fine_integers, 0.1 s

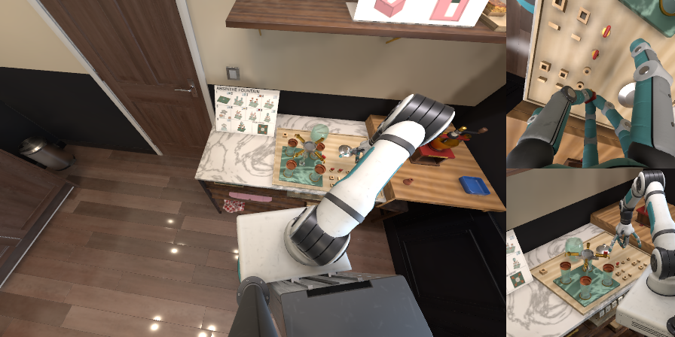R 451 -480 989, -1 1 -100, 72 -69 -1, 4, tips 0 -9 146, 90 -29 145, 6 9 146, -6 8 146, -89 -29 144. Base. Camera 9 175 1792, 50 -6 -86, -13 -99 0
45082,-47982,98888,-28781,-12345,59,391,0,-928,14590,9014,-2929,14458,633,857,14581,-597,794,14637,-8920,-2909,14438,0,0,0

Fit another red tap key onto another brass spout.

46673,-45271,101302,-30131,-8044,108,0,0,687,13499,9053,-2946,14457,-230,-312,13729,309,-502,13659,-8926,-2918,14429,-3,-5,0
